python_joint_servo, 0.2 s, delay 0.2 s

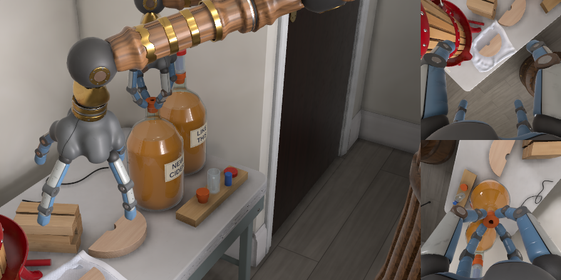R joints -89 -48 84 89 48 -83 55, 533 -598 335, 3 0 -100, 59 -81 1, 34, tips 0 -26 178, 26 0 179, 0 28 178, -27 0 178. L joints -78 65 104 93 -51 -73 33, 645 -92 417, 17 -17 -97, -55 -84 5, 195, tips 0 110 179, 110 0 179, 0 -110 179, -110 0 179. Torso joints 530. Camera 456 842 1084, -5 -85 -52, -100 5 1
right.servo_j([-1.545, -0.845, 1.467, 1.546, 0.843, -1.446, 0.964])
right.gripper.move(0.034)
right.move_thumb(0.000, -0.026, 0.178)
right.move_index(0.026, 0.000, 0.179)
right.move_middle(0.000, 0.028, 0.178)
right.move_ring(-0.027, 0.000, 0.178)
left.servo_j([-1.361, 1.143, 1.811, 1.618, -0.890, -1.273, 0.584])
left.gripper.move(0.195)
left.move_thumb(0.000, 0.110, 0.179)
left.move_index(0.110, 0.000, 0.179)
left.move_middle(0.000, -0.110, 0.179)
left.move_ring(-0.110, 0.000, 0.179)
torso.move(0.530)

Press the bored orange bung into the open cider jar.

right.servo_j([-1.544, -0.845, 1.466, 1.546, 0.842, -1.445, 0.963])
right.gripper.move(0.041)
right.move_thumb(0.000, -0.030, 0.177)
right.move_index(0.030, 0.000, 0.178)
right.move_middle(0.000, 0.030, 0.177)
right.move_ring(-0.031, 0.000, 0.177)
left.servo_j([-1.361, 1.142, 1.811, 1.617, -0.890, -1.272, 0.585])
